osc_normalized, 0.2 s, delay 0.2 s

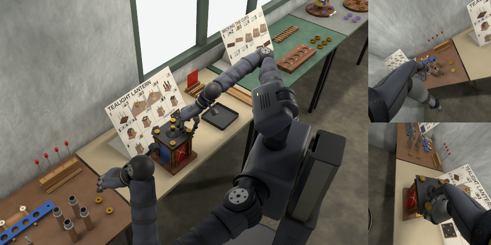R 432 -140 190, -1 0 -100, 79 62 -1, 27, tips 14 26 124, 24 68 126, 6 67 125, -10 41 62, -22 39 56. L 442 343 347, 0 0 -100, -100 0 0, 96, tips 15 12 123, 21 -106 124, 4 -106 125, -13 -107 122, -28 -104 102. Base. Camera -26 826 1287, 32 -64 -70, -90 -45 0

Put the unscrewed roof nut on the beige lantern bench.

[-0.003, -0.003, 0.000, -0.011, -0.001, -0.618, 0.43, 0.000, 0.000, 0.000, 0.000, 0.000, 0.000, 0.000, 0.000, 0.000, 0.000, 0.000, 0.000, 0.000, 0.000, 0.000, 0.000, 0.000, 0.000, 0.000, 0.000, 0.000, -1.00, 0.000, 0.000, 0.000, 0.000, 0.000, 0.000, 0.000, 0.000, 0.000, 0.000, 0.000, 0.000, 0.000, 0.000, 0.000, 0.000, 0.000, 0.000]
